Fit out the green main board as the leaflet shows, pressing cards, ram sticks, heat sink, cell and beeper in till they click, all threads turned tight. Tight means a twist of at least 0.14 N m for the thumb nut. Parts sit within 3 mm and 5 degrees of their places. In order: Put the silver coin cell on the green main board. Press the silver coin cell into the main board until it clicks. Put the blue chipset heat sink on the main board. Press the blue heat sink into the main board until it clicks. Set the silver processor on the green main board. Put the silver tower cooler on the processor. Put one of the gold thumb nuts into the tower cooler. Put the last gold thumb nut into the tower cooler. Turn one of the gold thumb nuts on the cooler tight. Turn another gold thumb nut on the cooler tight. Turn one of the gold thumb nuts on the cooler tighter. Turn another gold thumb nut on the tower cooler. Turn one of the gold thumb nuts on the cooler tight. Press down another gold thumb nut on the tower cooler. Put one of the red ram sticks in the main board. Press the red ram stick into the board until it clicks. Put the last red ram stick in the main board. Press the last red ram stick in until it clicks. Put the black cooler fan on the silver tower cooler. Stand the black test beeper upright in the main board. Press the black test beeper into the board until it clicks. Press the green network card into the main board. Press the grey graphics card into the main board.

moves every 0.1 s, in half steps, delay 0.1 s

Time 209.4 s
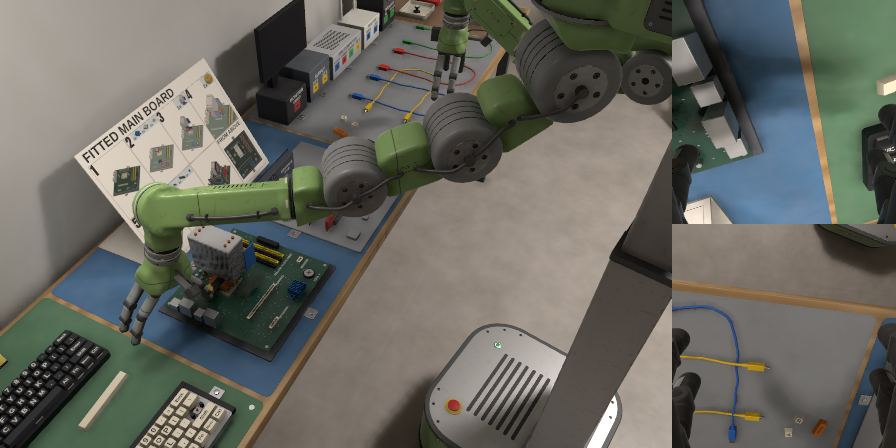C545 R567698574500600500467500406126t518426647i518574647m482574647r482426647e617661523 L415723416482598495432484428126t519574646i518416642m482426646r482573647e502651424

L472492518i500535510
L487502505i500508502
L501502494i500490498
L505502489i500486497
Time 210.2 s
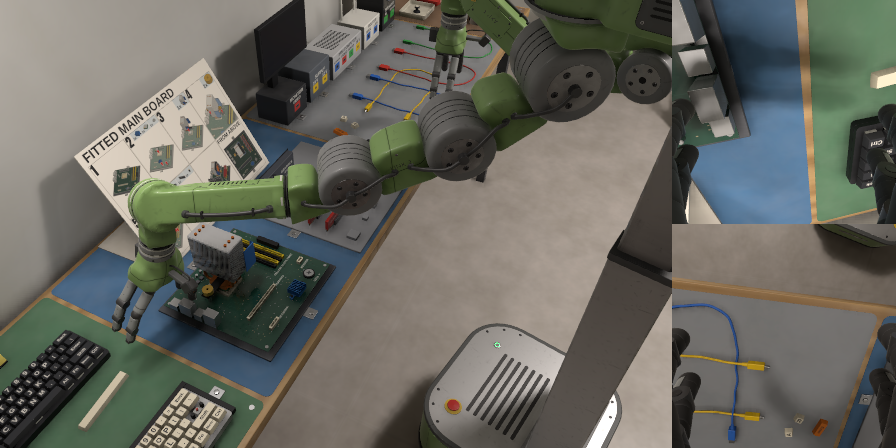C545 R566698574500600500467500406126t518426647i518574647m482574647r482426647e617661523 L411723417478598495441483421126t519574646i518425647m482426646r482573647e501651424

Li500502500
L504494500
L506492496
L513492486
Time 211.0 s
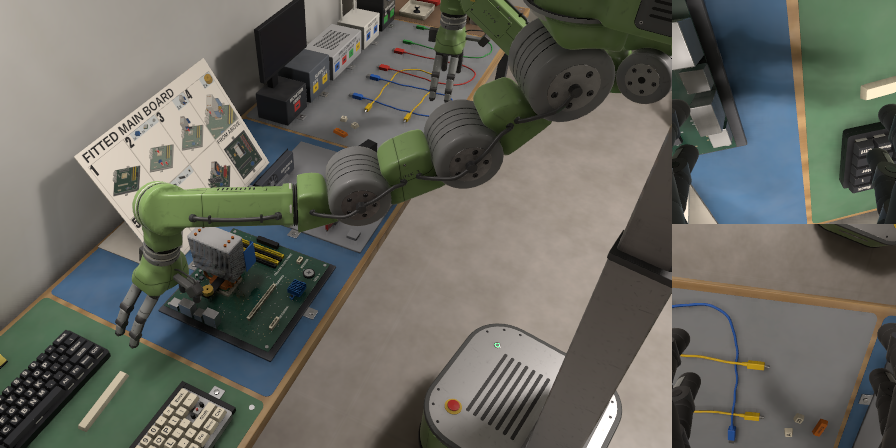C545 R566698574500600500467500406126t518426647i518574647m482574647r482426647e617661523 L416721414478597494442482421126t519574646i518426646m482426646r482573647e508658423

L531498506
L521498512
L508500515
L495500520
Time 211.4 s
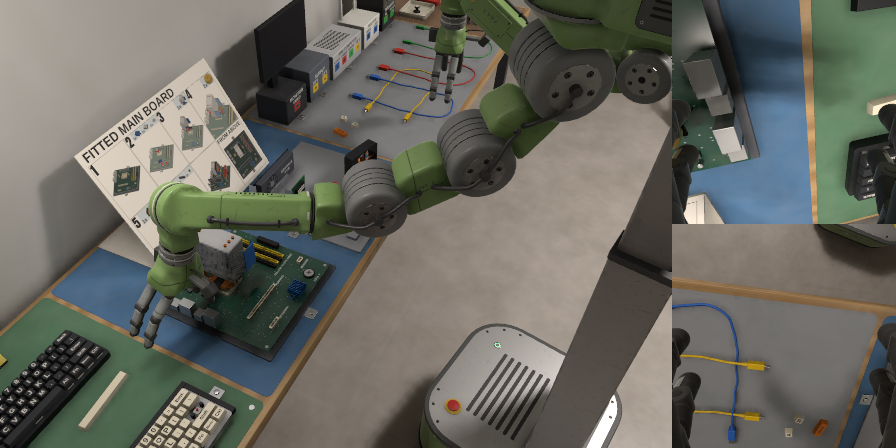C545 R566698574500600500467500406126t518426647i518574647m482574647r482426647e617661523 L420721415478597494442482421126t519574646i518426646m482426646r482573647e511662424

L489500523
L484498524
L481498526
L476498526
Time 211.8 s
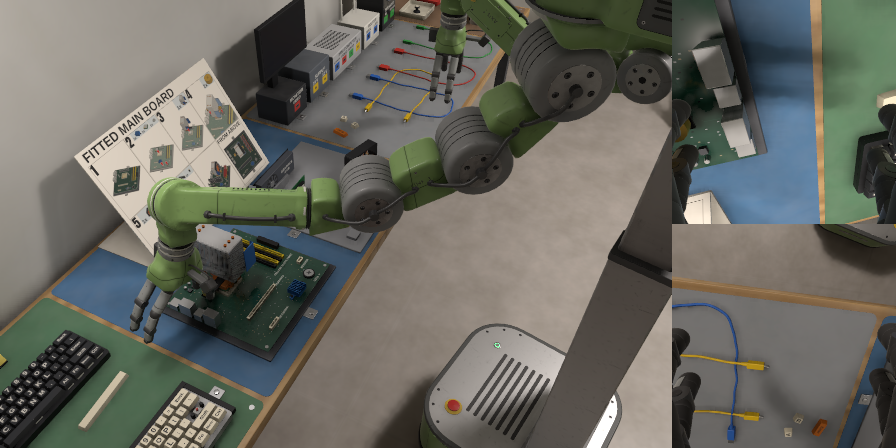C545 R566698574500600500467500406126t518426647i518574647m482574647r482426647e617661523 L419722417479598494439482422126t519574646i518426646m482426646r482573647e508659425

L472498526
L470498526i500500501
L467498527
L466498524
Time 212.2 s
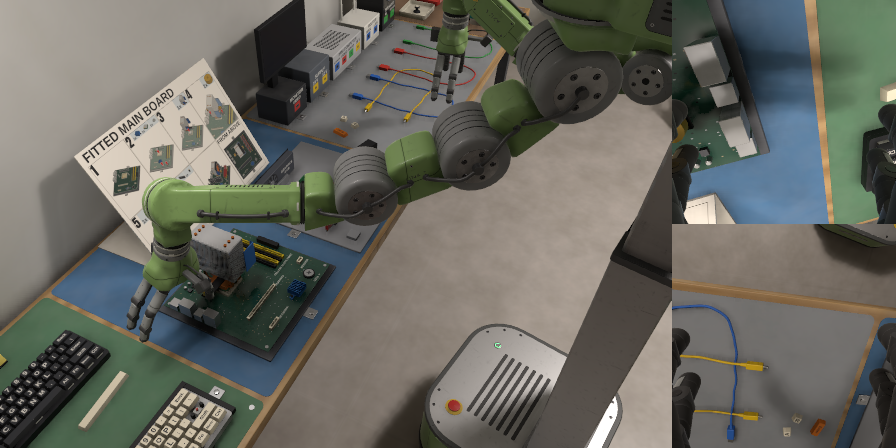C545 R567698573500600501467500406126t518426647i518574647m482574647r482426647e617661523 L417722418481598494434483426126t519574646i518423645m482426646r482573647e505655425

L466498524i500504502
Li500506503
Li500509503
Li500510504
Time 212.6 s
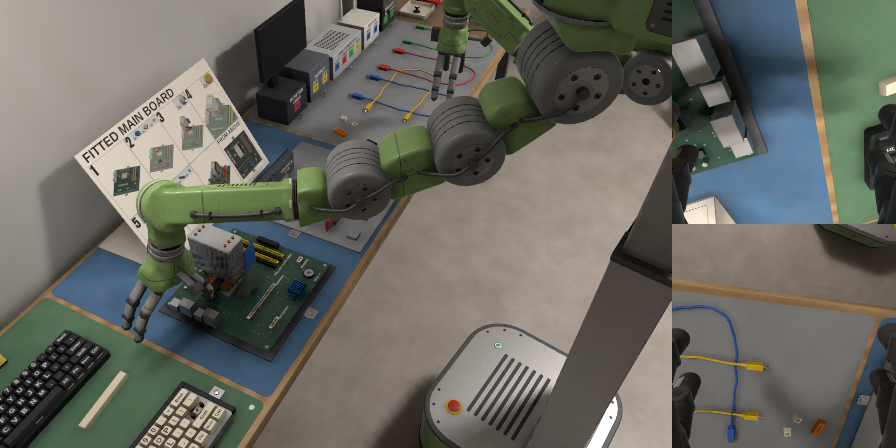C545 R567698573500600501467500406126t518426647i518574647m482574647r482426647e617661523 L416723417482598495432484428126t519574646i518420644m482426646r482573647e503653425

Li500512504
L474494527i500513505
L471494524i500514505
L469494518i500515506
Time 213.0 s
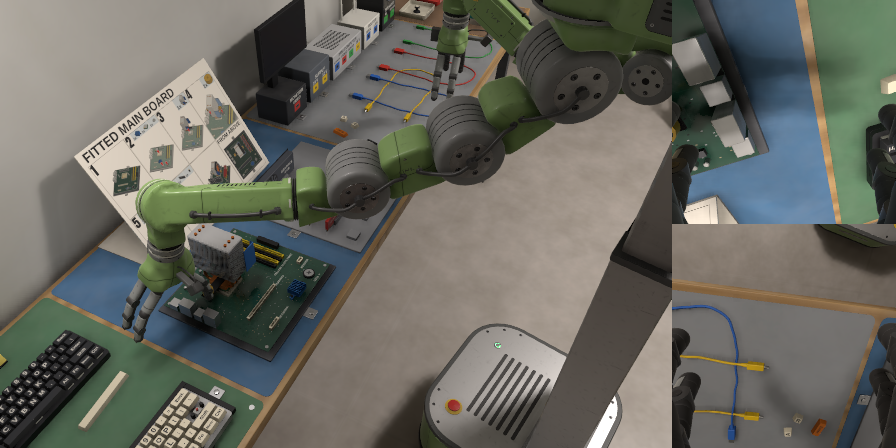C545 R567698574500600501467500406126t518426647i518574647m482574647r482426647e617661523 L416723417482598495432484429126t519574646i518419643m482426646r482573647e503652425

L467494513i500517506
L468492511i500519507
Li500523508
L472490518i500525509
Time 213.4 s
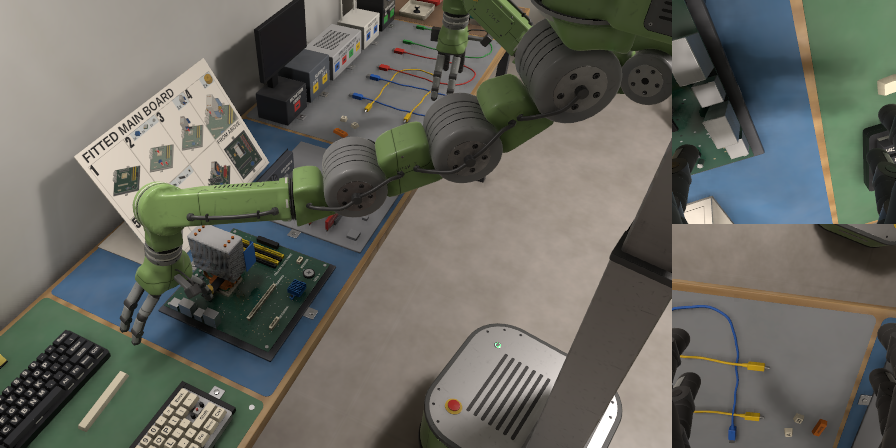C545 R567698574500600500466500406126t518426647i518574647m482574647r482426647e617661523 L414722418480598496434484427126t519574646i518427647m482426646r482573647e501651425

Li500509503
Li500493498
Li500491497
L508492488i500492497
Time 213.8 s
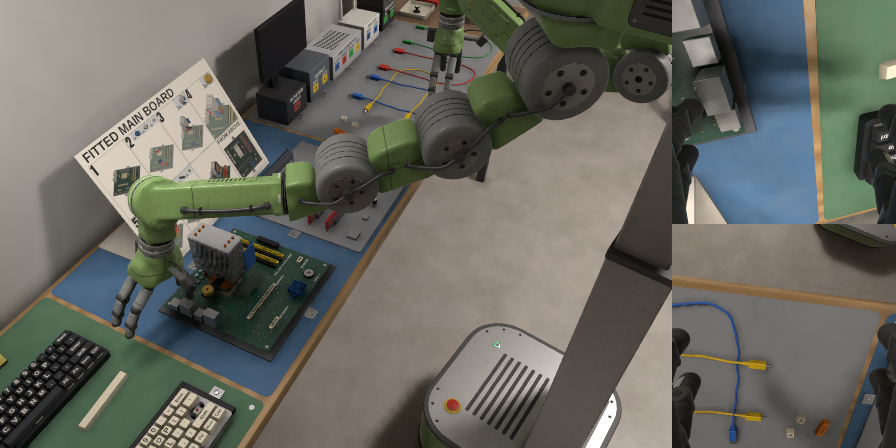C545 R566698575500600500466500406126t518426647i518574647m482574647r482426647e617661523 L411723419478597494441482421126t519574646i518430648m482426646r482573647e502651425

L506492487
L510492485
L518494480i500499500
L529496481
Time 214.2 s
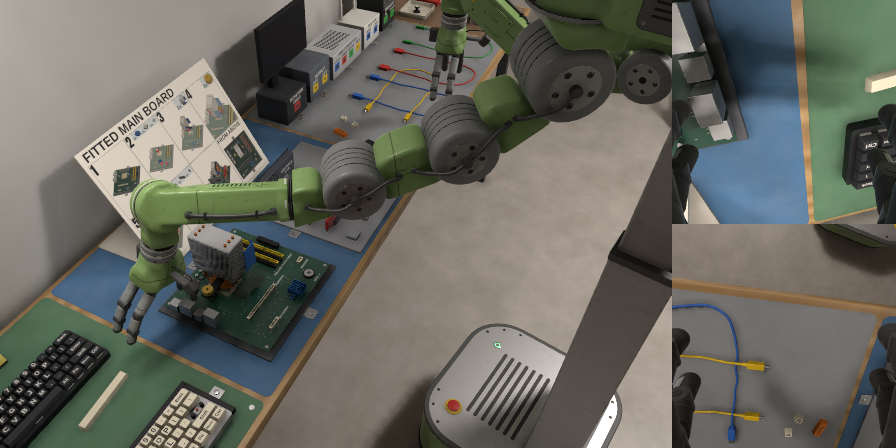C545 R566698574500600500467500406126t518426647i518574647m482574647r482426647e617661523 L413722415478597494441482421126t519574646i518427646m482426646r482573647e504654423

L536498486
L537498496
L533496505
L522498510
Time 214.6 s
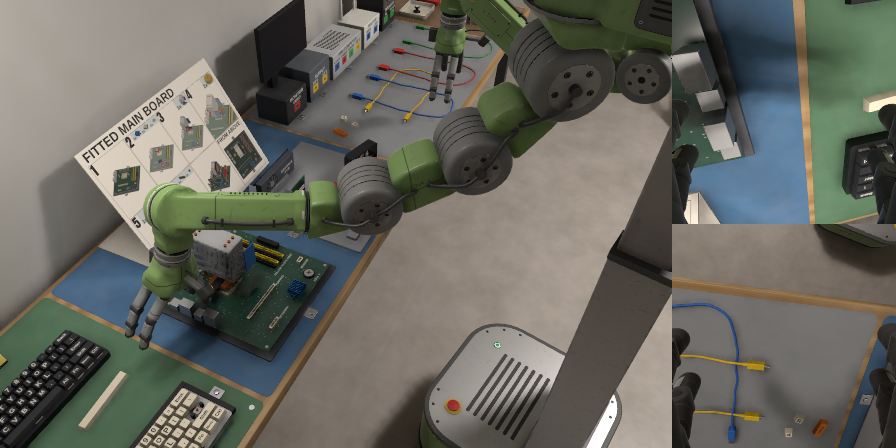C545 R566698574500600500467500406126t518426647i518574647m482574647r482426647e617661523 L420721414478597494442482421126t519574646i518426647m482426646r482573647e511662423

L507500514
L495502520
L490500526
L486498524
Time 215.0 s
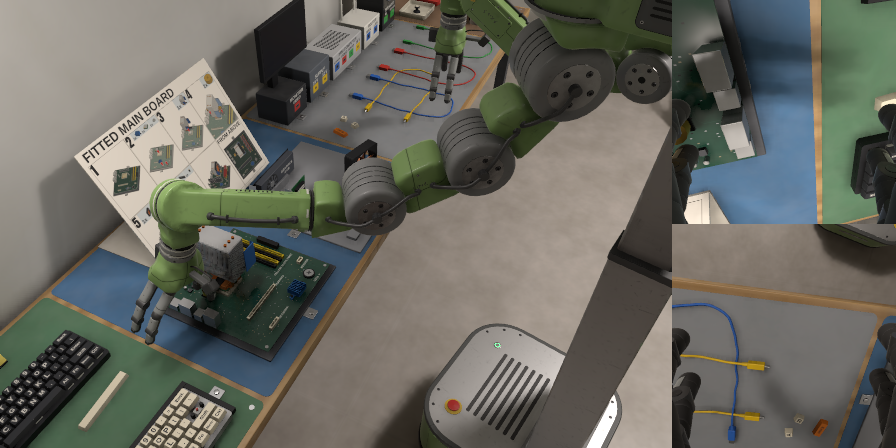C545 R566698574500600500467500406126t518426647i518574647m482574647r482426647e617661523 L420722417479598494441482421126t519574646i518427647m482426646r482573647e510661425

L481496526
L476498526
L471498528
L469498527
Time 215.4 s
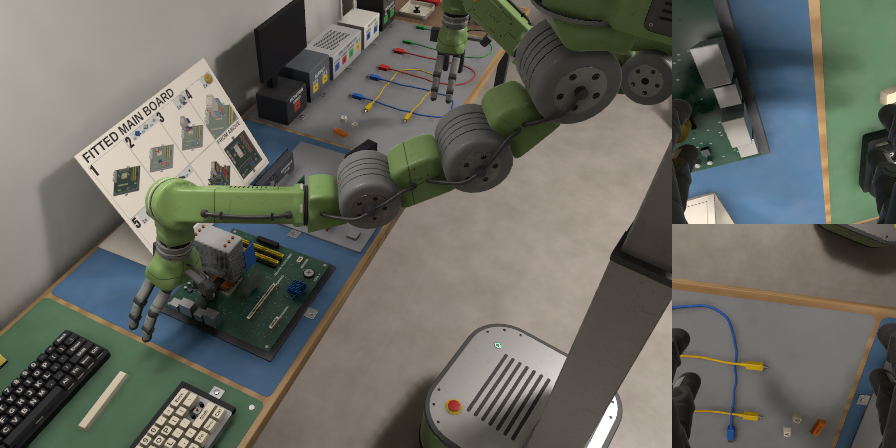C545 R567698573500600501467500406126t518426647i518574647m482574647r482426647e617661523 L419722418481598494437483425126t519574646i518426646m482426646r482573647e507657425

L467498527
L466498524
L465496523
Li500505502
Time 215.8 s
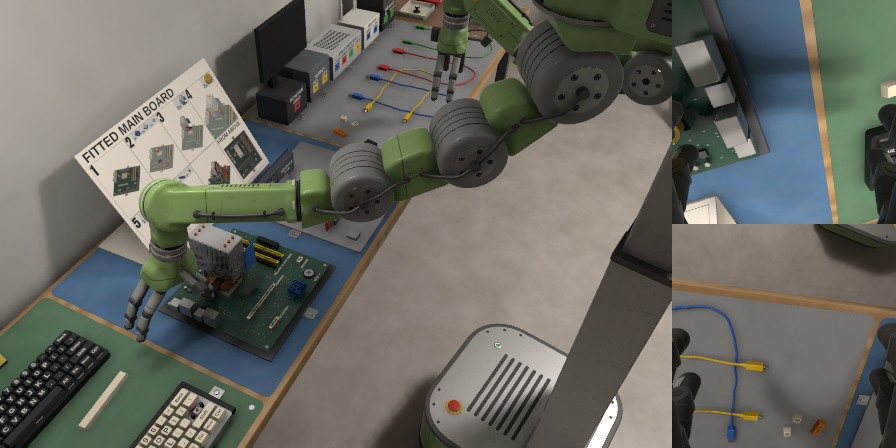C545 R567698573500600501467500406126t518426647i518574647m482574647r482426647e617661523 L417723417482598494433484428126t519574646i518421644m482426646r482573647e503653425

Li500507503
Li500509504
Li500510504
Li500512505
L471494524i500513505
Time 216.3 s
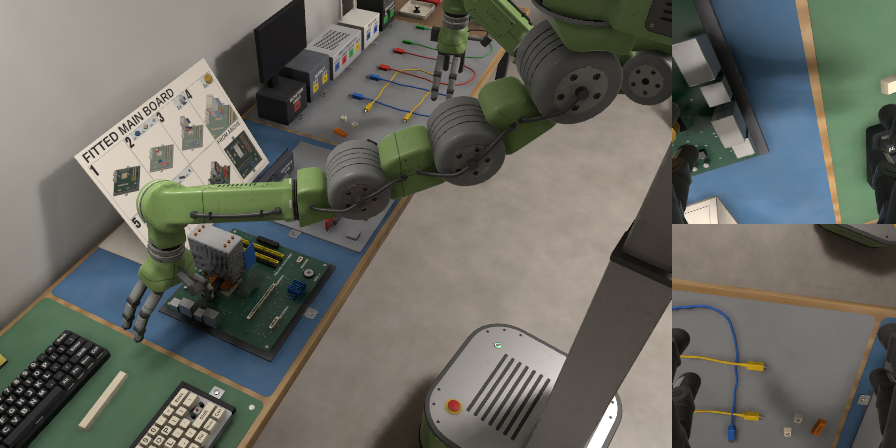C545 R567698574500600501467500406126t518426647i518574647m482574647r482426647e617661523 L416723418482598495432484429126t519574646i518420644m482426646r482573647e503653425

L469494518i500514506
L467492513i500516506
L468492511i500518507
Li500520508
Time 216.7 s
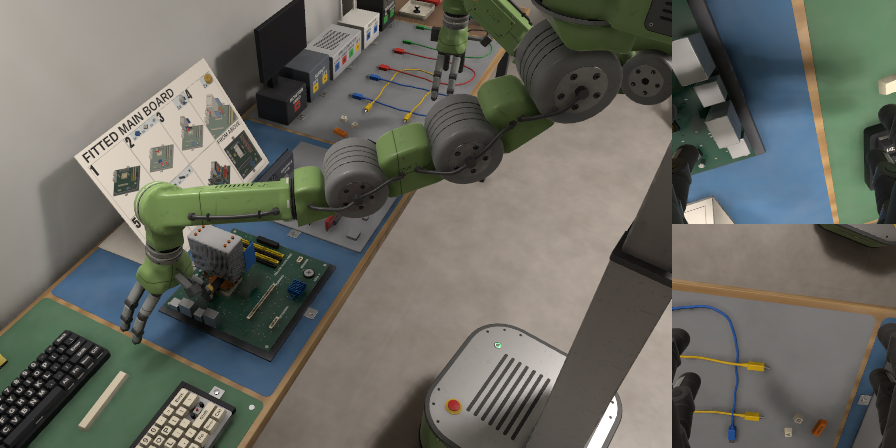C545 R567698574500600500466500406126t518426647i518574647m482574647r482426647e617661523 L413722418480598496434483427126t519574646i518429648m482426646r482573647e501651425

Li500503501
Li500494498
Li500491496
L508492493i500493497
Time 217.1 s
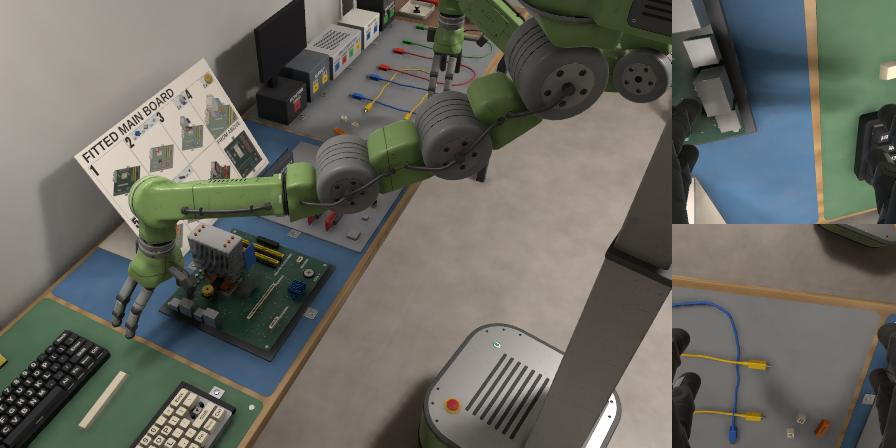C545 R566698575500600500466500406126t518426647i518574647m482574647r482426647e618661523 L411723419478597494441482421126t519574646i518429647m482426646r482573647e502652425

L501492494
L499494493
L509494486
L522494477
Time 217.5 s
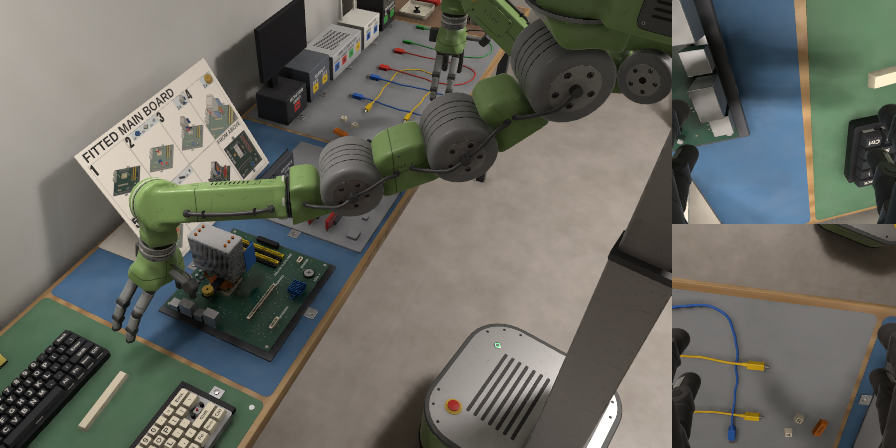C545 R566699575500600500467500406126t518426647i518574647m482574647r482426647e617661523 L412722416478597494441482421126t519574646i518426646m482426646r482573647e503652424

L531494477
L536496484
L537498496
L532498507
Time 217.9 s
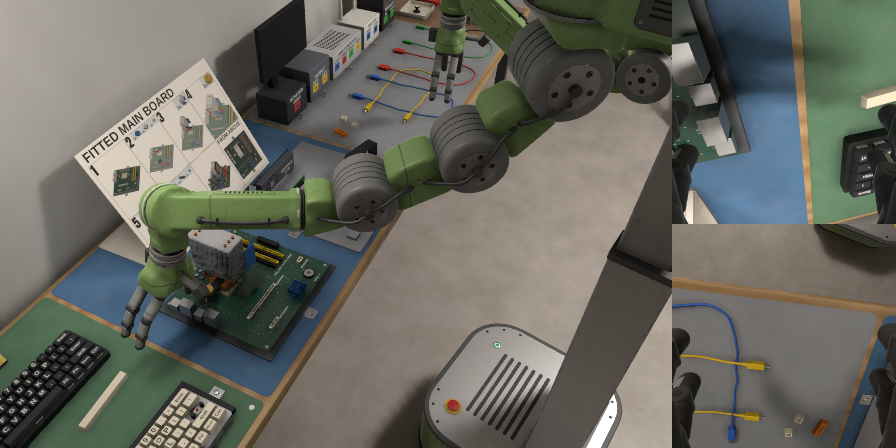C545 R566698574500600500467500406126t518426647i518574647m482574647r482426647e617661523 L418721413478597494442482421126t519574646i518426646m482426646r482573647e510660423

L519498511
L507500514
L495500520
L491500524
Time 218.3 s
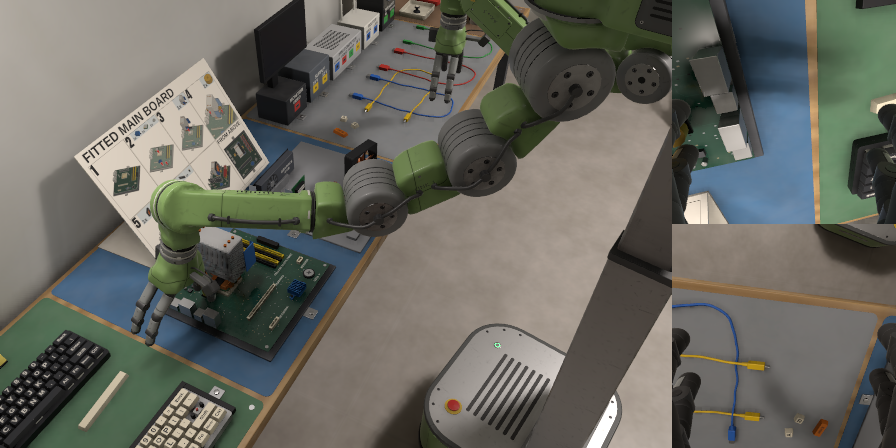C545 R566698574500600500467500406126t518426647i518574647m482574647r482426647e617661523 L420722417478597494441482421126t519574646i518427646m482426646r482573647e511662424

L486498524
L481498526i500499500
L476498526
L472500526
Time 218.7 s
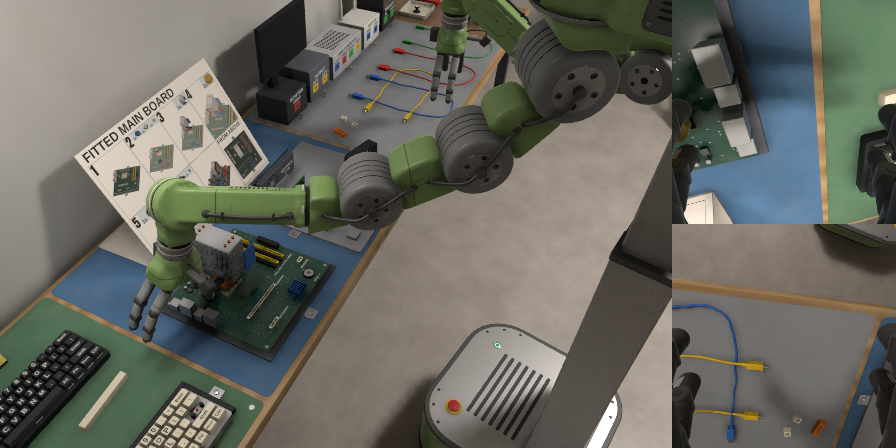C545 R566698573500600500467500406126t518426647i518574647m482574647r482426647e617661523 L419722418480598494438483424126t519574646i518427646m482426646r482573647e508658425

L469500527
L467500527
L466498524
L466498524i500503502
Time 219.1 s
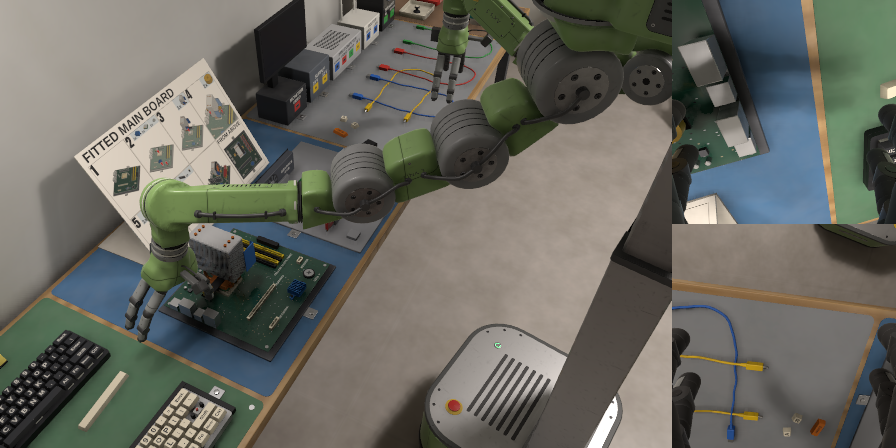C545 R567698573500600501467500406126t518426647i518574647m482574647r482426647e617661523 L417723417482598495433484427126t519574646i518421644m482426646r482573647e504654425

hold
Li500508503
Li500509504
Li500511504
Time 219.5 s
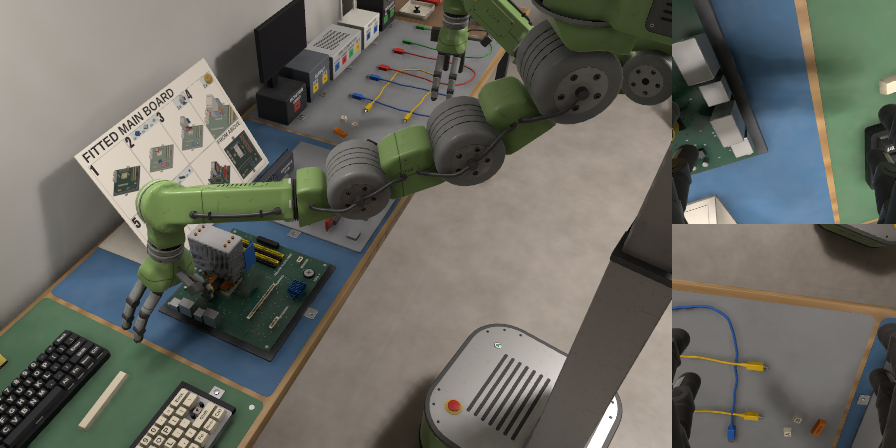C545 R567698574500600501467500406126t518426647i518574647m482574647r482426647e617661523 L416723417482598495432484429126t519574646i518421644m482426646r482573647e503653425

Li500512505
L471494524i500513505
L469494518i500514505
L468494516i500515506
L470494512i500516506
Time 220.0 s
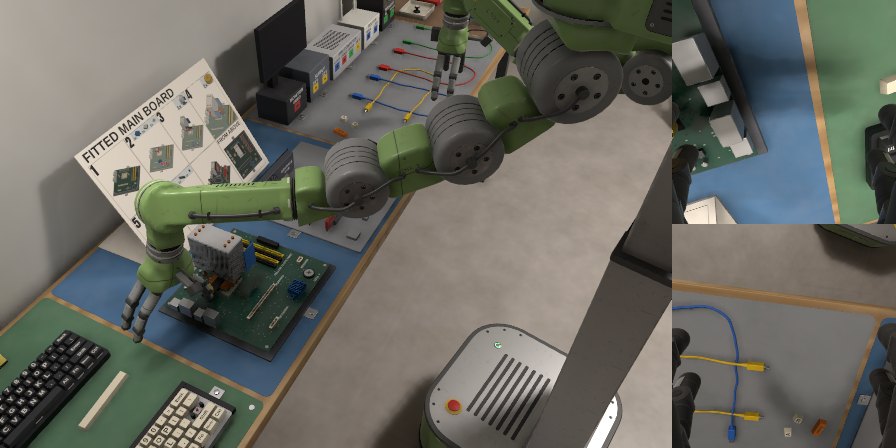C545 R567698574500600500467500406126t518426647i518574647m482574647r482426647e617661523 L415723418481598495433484428126t519574646i518425646m482426646r482573647e501651425

Li500502501
L503498495i500494498
L508492493i500492497
hold
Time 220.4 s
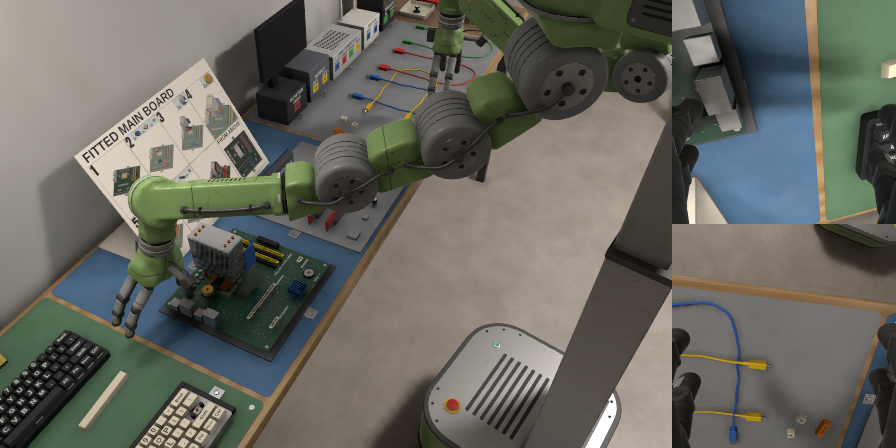C545 R566699575500600500466500406126t518426647i518574647m482574647r482426647e618661523 L411723420479598494441482421126t519574646i518430648m482426646r482573647e502652425

hold
L501496498
L499494493
L509492482
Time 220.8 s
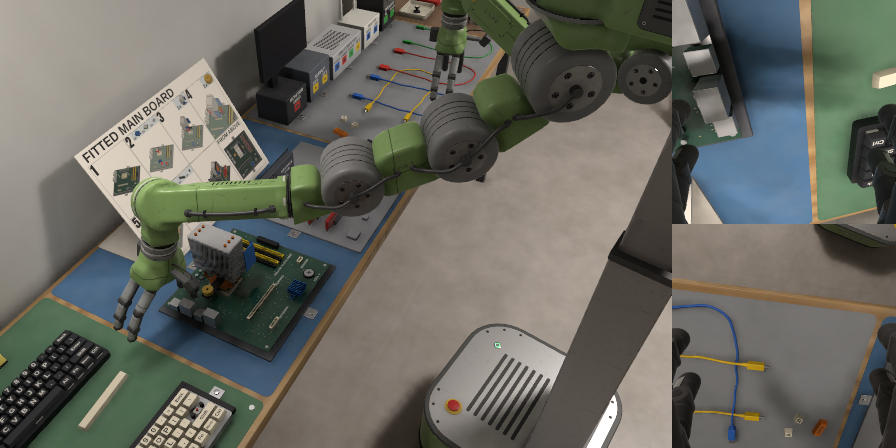C545 R566698574500600500467500406126t518426647i518574647m482574647r482426647e617661523 L411722418478597494441482421126t519574646i518427647m482426646r482573647e502651424

L520492476
L519494483
hold
hold
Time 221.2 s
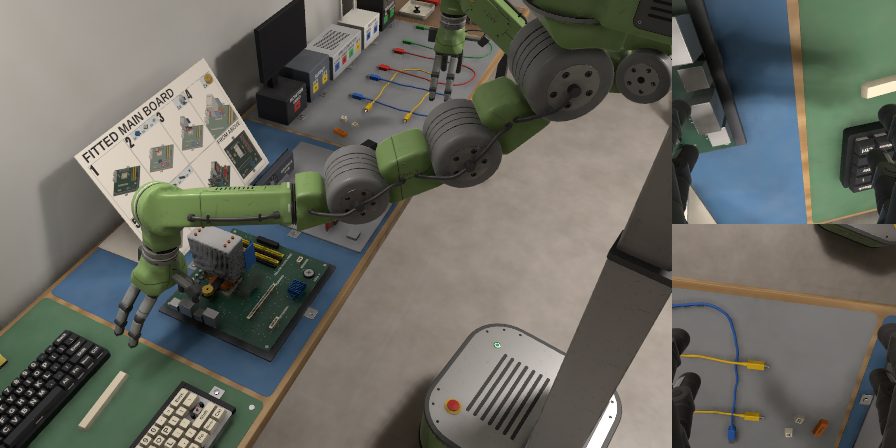C545 R566698574500600500467500406126t518426647i518574647m482574647r482426647e618661523 L414721414478597494442482421126t519574646i518427647m482426646r482573647e505655423

L502498501
hold
hold
L506496496500486500500
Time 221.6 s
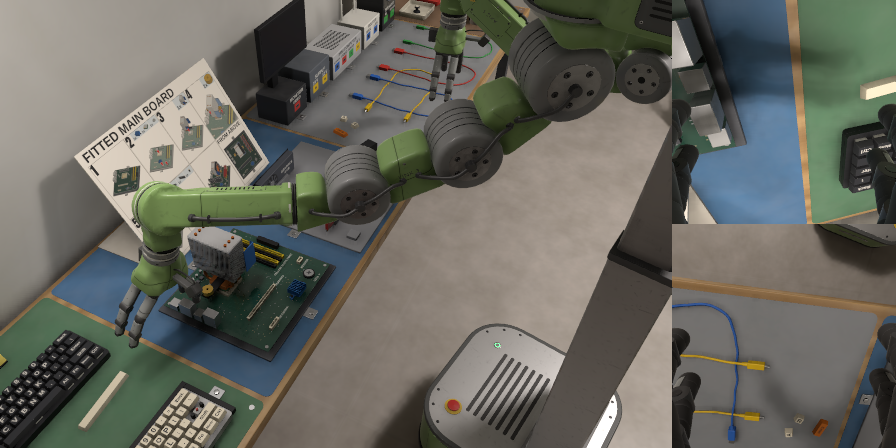C545 R566699575500600500467500406126t518426647i518574647m482574647r482426647e617661523 L413721414478597494441482421126t519574646i518427647m482426646r482573647e504654423

L508494493500472500500
L510496494500468500500
L510498498500468500500
L510500503500470500500
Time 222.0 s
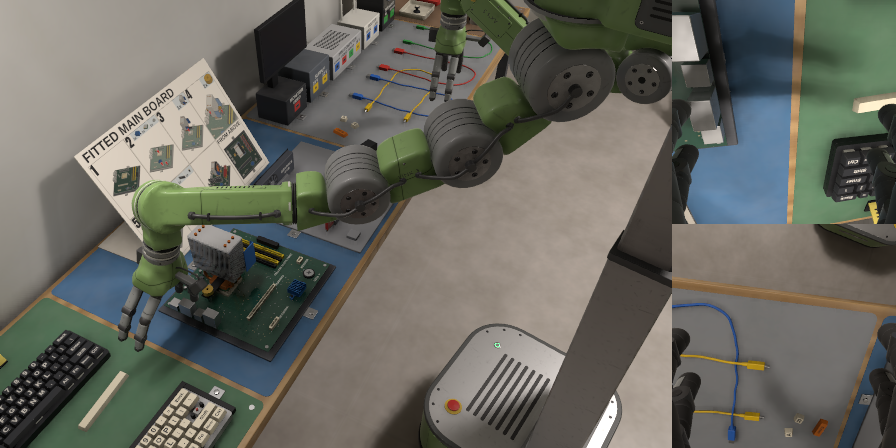C545 R566698574500600500467500406126t518426647i518574647m482574647r482426647e617661523 L415721413480597490457482411126t519574646i518427647m482426646r482573647e504655424

L509498504500474500500
L507498508500484500500
L506498512
L508500511
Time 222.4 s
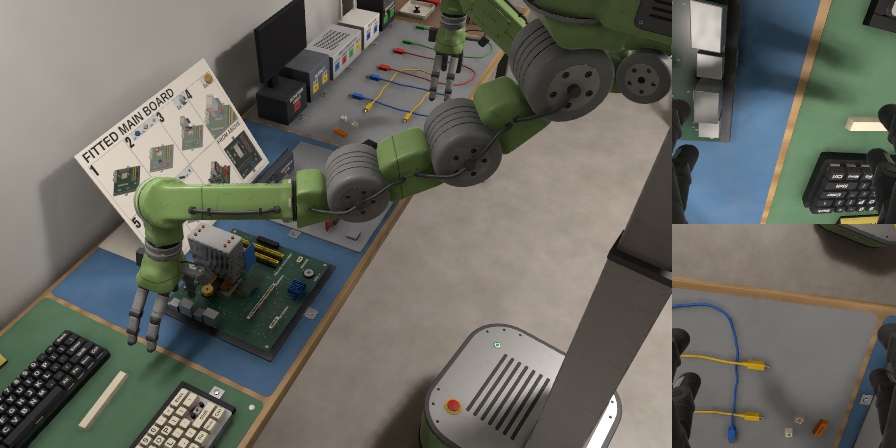C545 R566698574500600500467500406126t518426647i518574647m482574647r482426647e617661523 L416721414482597487472482406126t519574646i518427647m482426646r482573647e505655425

L512500508
L522500506
L529498505
L532500502
